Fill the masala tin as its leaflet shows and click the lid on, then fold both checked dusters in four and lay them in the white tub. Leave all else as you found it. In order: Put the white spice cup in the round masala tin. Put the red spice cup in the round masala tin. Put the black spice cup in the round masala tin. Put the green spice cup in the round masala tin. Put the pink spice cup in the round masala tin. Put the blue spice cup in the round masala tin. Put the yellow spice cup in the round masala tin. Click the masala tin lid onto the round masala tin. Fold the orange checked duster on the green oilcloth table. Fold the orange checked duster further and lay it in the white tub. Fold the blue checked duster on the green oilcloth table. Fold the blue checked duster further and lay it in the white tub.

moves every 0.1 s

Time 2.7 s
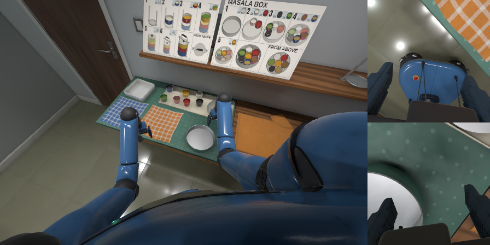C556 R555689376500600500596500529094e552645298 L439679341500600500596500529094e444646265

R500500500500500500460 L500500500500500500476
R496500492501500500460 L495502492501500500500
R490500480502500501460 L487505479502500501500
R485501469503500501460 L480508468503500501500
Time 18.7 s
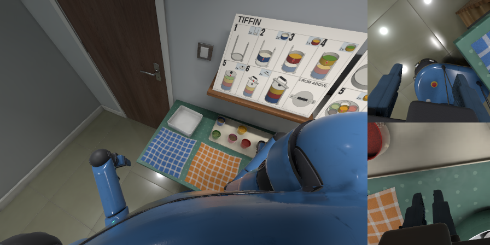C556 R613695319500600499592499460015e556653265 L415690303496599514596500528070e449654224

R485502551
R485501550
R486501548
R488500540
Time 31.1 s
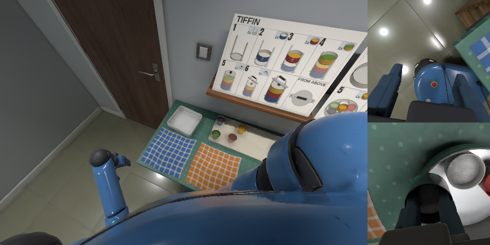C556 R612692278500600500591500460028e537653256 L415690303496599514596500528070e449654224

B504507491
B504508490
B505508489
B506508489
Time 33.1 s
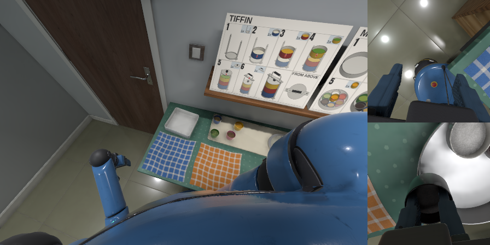C556 R611692278500600500591500460028e537653256 L414690302496599514596500528070e449654224

B504507491
B504508490
B505508489
B506508488
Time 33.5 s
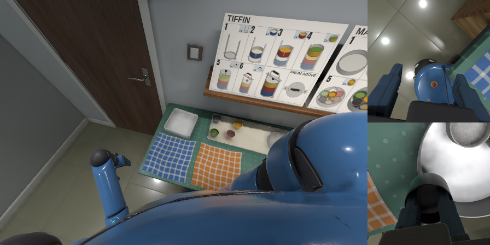C556 R612692278500600500591500460028e538653256 L415690303496599514596500528070e450654224

B506508488
B505508489
B505508489
B505508490
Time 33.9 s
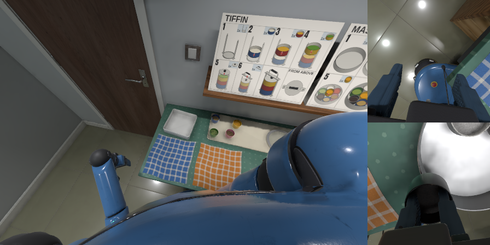C556 R612692278500600500591500460028e538653256 L415690302496599514596500528070e450654224

B505507491
B504506492
B503505493
B502504495
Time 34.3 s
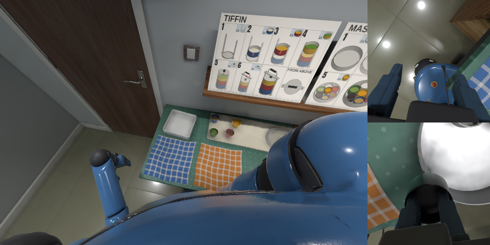C556 R612692278500600500591500460028e538653256 L415690302496599514596500528070e449654224

B502503496
hold
B500501498
B501502496
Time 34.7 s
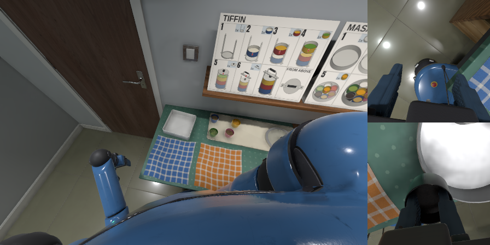C556 R612692278500600500591500460028e537653256 L415690302496599514596500528070e449654224

B503505493
B505507492
B505507491
B504506491
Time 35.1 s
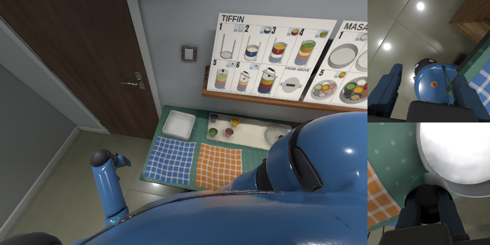C556 R612691278500600500591500460028e538653256 L415690302496599514596500528070e450654224

B503505493
hold
hold
hold
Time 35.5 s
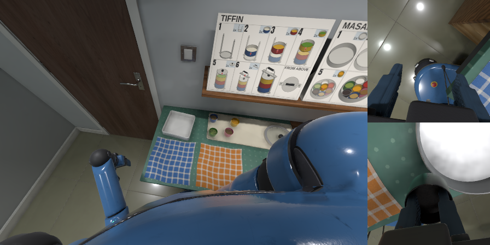C556 R612692278500600500591500460028e537653256 L415690303496599514596500528070e449654224

hold
hold
R510498500500494500500
R521497500500488500500
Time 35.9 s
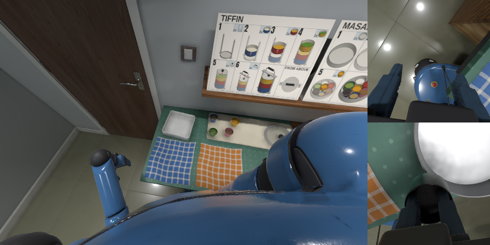C556 R615691278500600500594500465028e540653256 L415690302496599514596500528070e450654224

R527496500500486500500
R528498500500485500500
R521506500500488500500
R512513501500493500500
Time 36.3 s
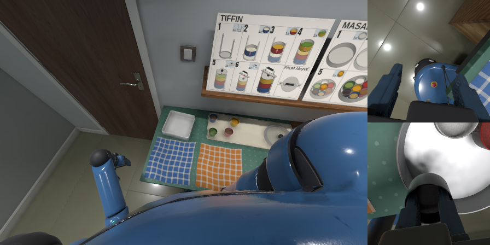C556 R624693278500600500599500484028e549654259 L414690302496599514596500528070e449654224

R504519500
R500523500
R499524500
R500522500
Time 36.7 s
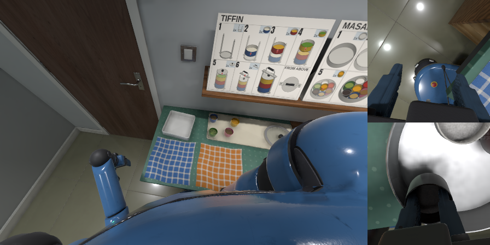C556 R625703279500600500599500485028e549654259 L415690302496599514596500528070e449654224

R501513500
hold
hold
R499500499500500500490
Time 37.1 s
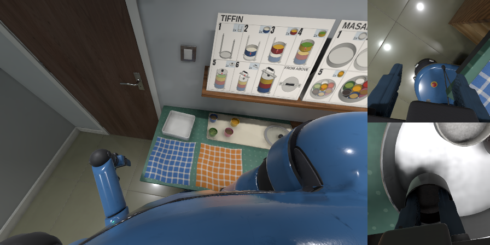C556 R626705279500600500599500485028e548654259 L415690302496599514596500528070e449654224

R499500499500500500490
R500500500500500500490
hold
hold
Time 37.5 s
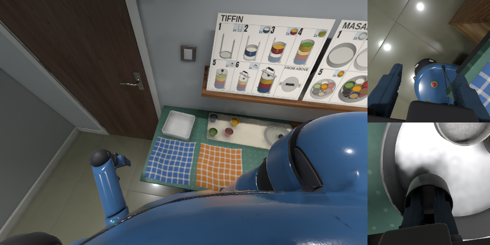C556 R625705279500600500599500485018e548654259 L415690302496599514596500528070e449654224

hold
hold
hold
R499484501500500500497
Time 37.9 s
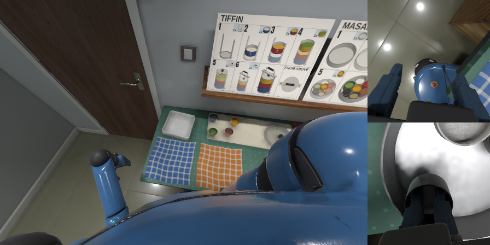C556 R625704279500600500599500485018e548654259 L415690302496599514596500528070e449654224

R497470504
R487474516
R476486529
R469494536
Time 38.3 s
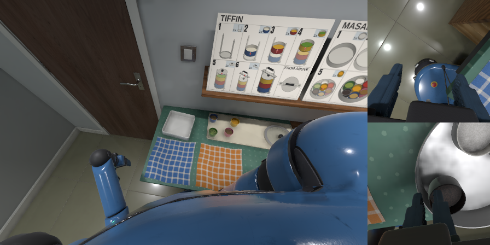C556 R618695287501600500599499485015e546654258 L415690303496599514596500528070e449654224

R468498539
R467501539
R468501539
R468501539
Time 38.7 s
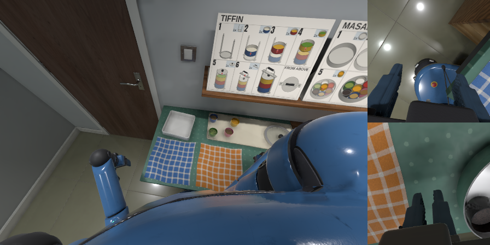C556 R604695304501600499599499485015e544653255 L415690303496599514596500528070e449654224

R468501539
R467501539
R467501539
R467501540
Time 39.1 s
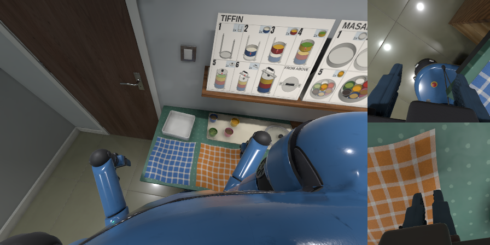C556 R591695319501600499599499485015e547654255 L415690303496599514596500528070e449654224

R468501540
R468501539
R467500539
R467500540
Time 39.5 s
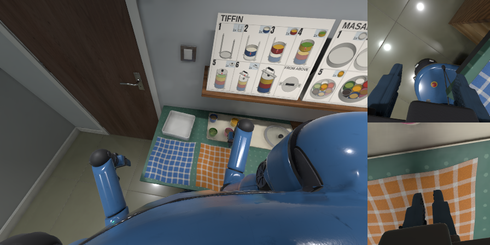C556 R575695338501600500599499485015e551654263 L415690303496599514596500528070e449654224

R468500540
R468501540
R468501539
R468500538
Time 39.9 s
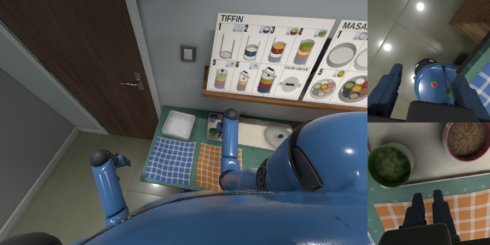C556 R561696355501600500599499485015e552652276 L415690302496599514596500528070e449654224

R470500536
R476500529
R483500521
R491499511
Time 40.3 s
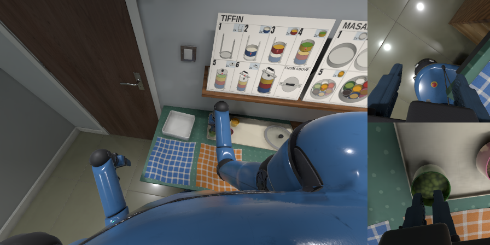C556 R552696366500600500599500485015e551650287 L415690302496599514596500528070e449654224

hold
hold
hold
R504510499
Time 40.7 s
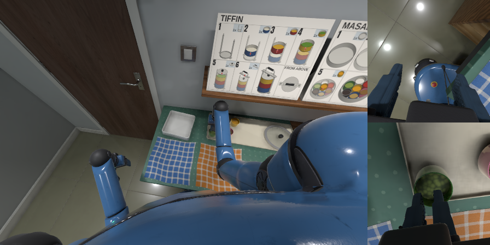C556 R552696367500600500599500485015e551649288 L415690303496599514596500528070e449654224

R506519498
R504521498
R501518499500500500516
R500511500
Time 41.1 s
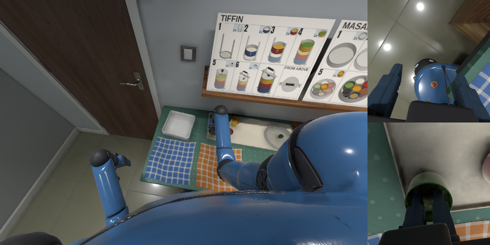C556 R553705366500600500599500485015e551650286 L415690302496599514596500528070e449654224

hold
R500500500
hold
hold
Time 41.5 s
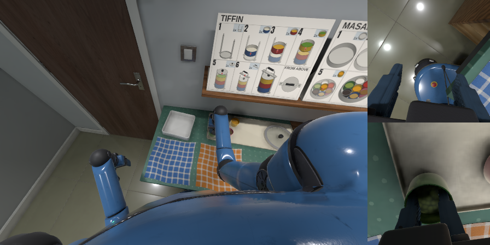C556 R553705366500600500599500485027e551650286 L415690302496599514596500528070e449654224

hold
hold
R501484499
R503469497
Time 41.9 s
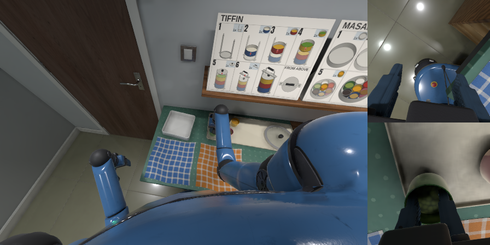C556 R554700366500600500599500485028e551650286 L415690302496599514596500528070e449654224

R513467488
R524474476
R531485468
R535495465
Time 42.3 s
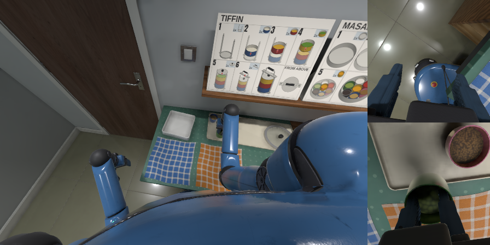C556 R564691355500600500599500485028e553651280 L415690302496599514596500528070e449654224

R537500464
R537501464
R537500464
R537500464
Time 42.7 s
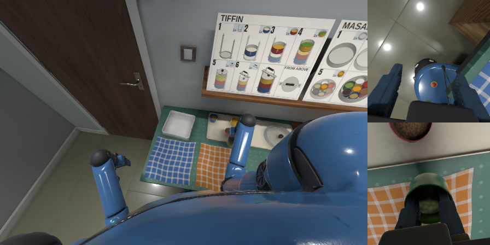C556 R581691340500600500599500485028e553653268 L415690302496599514596500528070e449654224

R536500464
R537500464
R537500464
R537500464
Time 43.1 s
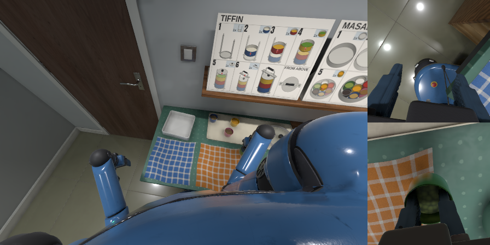C556 R597691324499600500599501485028e552654262 L415690303496599514596500528070e449654224

R537500464
R537500464
R537500464
R537500464
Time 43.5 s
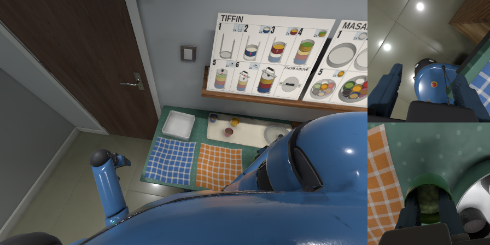C556 R613691308499600500599501485028e552654261 L415690302496599514596500528070e449654224

R536500465
R534500467
R528500473
R521500481
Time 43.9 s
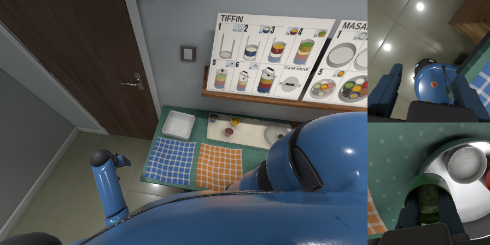C556 R626691295500600500599500485028e556654263 L415690303496599514596500528070e449654224

R511500490
hold
hold
hold
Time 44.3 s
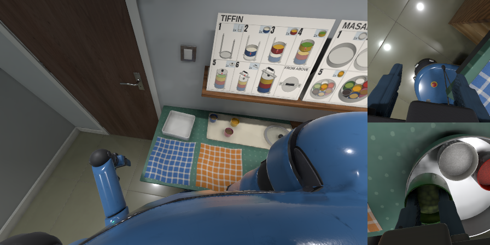C556 R628691294500600500599500485027e557653263 L415690302496599514596500528070e449654224

hold
R500509500
R500518500
R500521500
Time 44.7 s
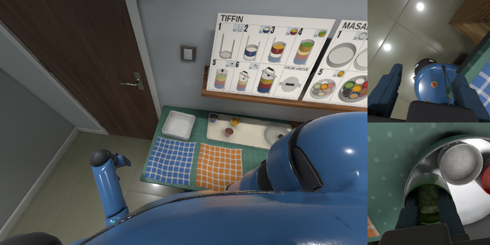C556 R628697294500600500599500485027e556654262 L415690303496599514596500528070e449654224

R500521500
R500520499
R499517499
R499509500
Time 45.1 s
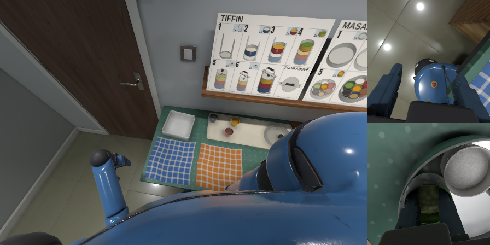C556 R628705294500600500599500485027e555654262 L415690302496599514596500528070e449654224

R500502500
hold
R500499500500500500490
R500500500500500500490
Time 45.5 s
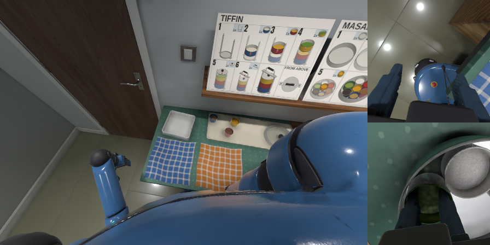C556 R628705294500600500599500485027e555654262 L415690302496599514596500528070e449654224

R500500500500500500490
R500499500500500500490
hold
R500500500
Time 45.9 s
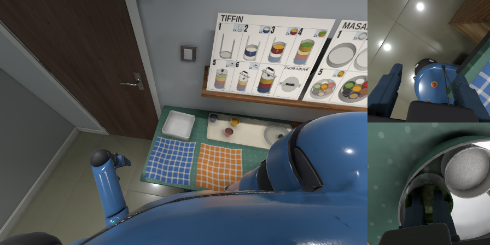C556 R628705294500600500599500485015e555654262 L415690302496599514596500528070e449654224

hold
hold
hold
hold
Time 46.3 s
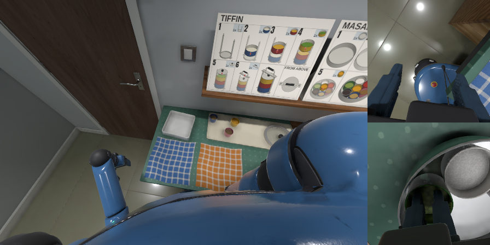C556 R628705294500600500599500485015e555654262 L415690302496599514596500528070e449654224

hold
R499483501
R497468505
R488474520
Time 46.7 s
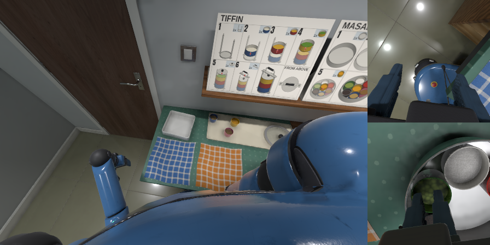C556 R627698295500600500599500485015e556654262 L415690302496599514596500528070e449654224

R477487536
R472496543
R471500545
R471501545
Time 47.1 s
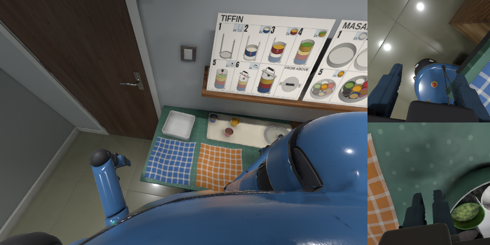C556 R615695315501600499599499485015e555654264 L415690302496599514596500528070e449654224

R471500545
R471500545
R471501546
R471501546
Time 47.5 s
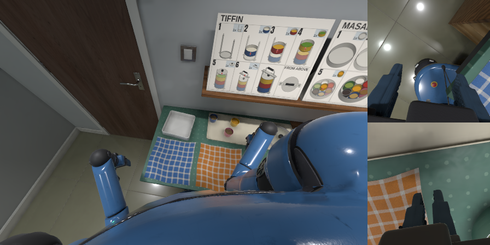C556 R602695335500600499599499485015e557653269 L415690303496599514596500528070e449654224

R471500546
R471501546
R471501545
R472500545
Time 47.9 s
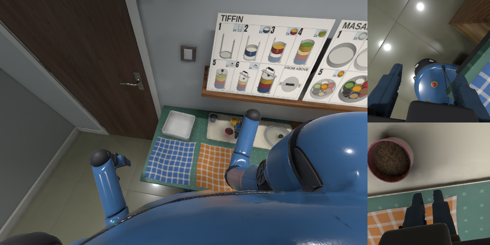C556 R589695354500600499599499485015e559651280 L415690302496599514596500528070e449654224

R473500543
R478500535
R484500525
R492500513
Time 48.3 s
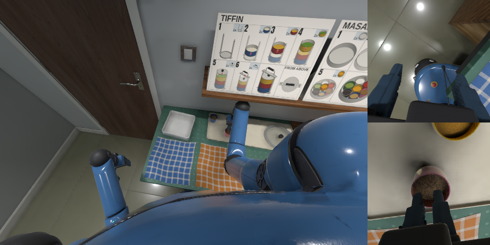C556 R580696368500600499599500485015e559648291 L415690302496599514596500528070e449654224

hold
R500499500
hold
R500501499
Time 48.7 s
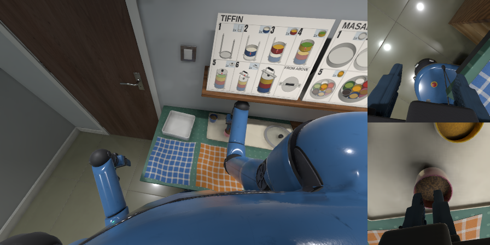C556 R580696368500600500599500485015e559647292 L415690303496599514596500528070e449654224

R503509497
R505518496
R503520497
R501518499501500500516
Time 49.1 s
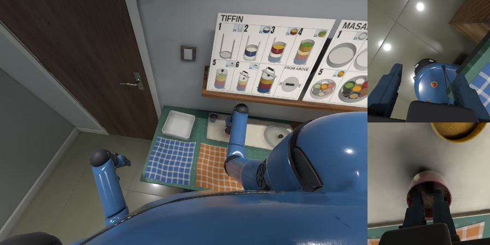C556 R581703367500600500599500485015e559648290 L415690302496599514596500528070e449654224

R500511499
R500504499
R500501500
hold
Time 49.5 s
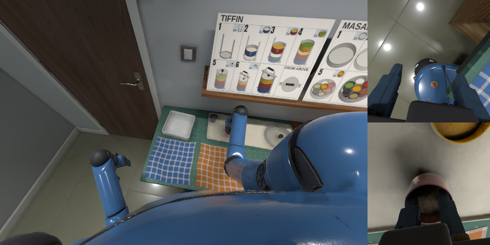C556 R581705367500600500599500485028e559648290 L415690303496599514596500528070e449654224

hold
hold
hold
R500484499
